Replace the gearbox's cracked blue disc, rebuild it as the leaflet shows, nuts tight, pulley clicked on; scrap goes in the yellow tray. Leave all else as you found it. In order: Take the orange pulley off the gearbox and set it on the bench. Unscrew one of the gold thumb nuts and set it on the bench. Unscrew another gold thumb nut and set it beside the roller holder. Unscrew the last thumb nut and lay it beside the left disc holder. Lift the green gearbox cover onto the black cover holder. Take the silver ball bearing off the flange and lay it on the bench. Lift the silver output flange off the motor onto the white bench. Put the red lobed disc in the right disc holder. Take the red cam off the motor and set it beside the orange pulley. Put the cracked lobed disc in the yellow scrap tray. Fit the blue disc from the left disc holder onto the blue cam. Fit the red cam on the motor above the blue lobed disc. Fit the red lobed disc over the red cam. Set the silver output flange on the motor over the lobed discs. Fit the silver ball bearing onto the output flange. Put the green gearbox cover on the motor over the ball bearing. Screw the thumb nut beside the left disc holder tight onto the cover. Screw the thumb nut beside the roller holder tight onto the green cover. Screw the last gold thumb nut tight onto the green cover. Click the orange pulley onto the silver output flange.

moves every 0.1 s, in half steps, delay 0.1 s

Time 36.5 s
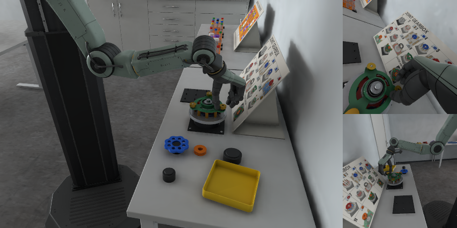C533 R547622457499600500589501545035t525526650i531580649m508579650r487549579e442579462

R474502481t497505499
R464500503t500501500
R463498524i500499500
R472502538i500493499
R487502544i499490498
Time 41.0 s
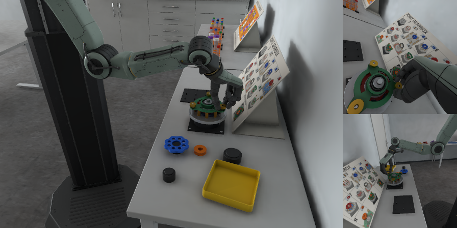C533 R544621457500600500588500547019t520536649i531573650m508575650r487549579e439580462

R500496500i499490497r500500496
R500496500m500491496r500500497
R500496500r500500497
Rr500501497
hold
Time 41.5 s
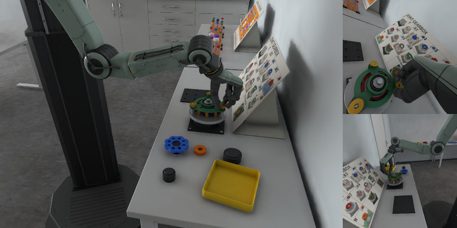C533 R544621457500600500588500547017t520538648i531573650m508574650r487549573e439580462

Rr500501497
hold
Rr500501497
R500498500
R500494500
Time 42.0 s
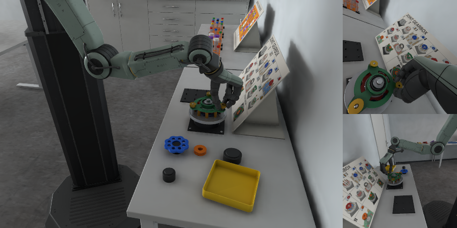C533 R544621457500600500588500547017t520538648i531573650m508574650r487550569e439580462

R500486500i498491497r500501499
R498472501
R490462506500504500500
R464458520500510500500
R438462534500514500500
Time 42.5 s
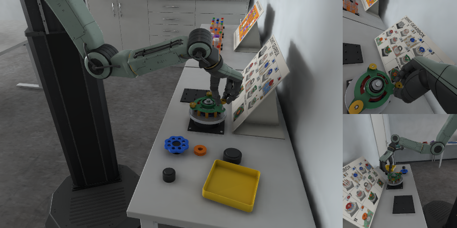C533 R543615457500600500589500546017t520538648i531573650m508574650r487552567e439580462

R416476545500518502500
R402494553500520502500
R397514556500518502500
R400530553501518502500
R409550549502516500500
